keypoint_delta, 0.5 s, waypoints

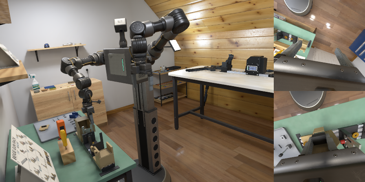R -386 549 1269, 2 100 2, 53 0 -85, 41. L 7 246 952, 0 100 0, 67 0 -74, 110. Base. Camera 1527, -2 27 96, 100 9 0

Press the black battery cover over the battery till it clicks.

R500509500505500491494499509 L500500500 B500500500
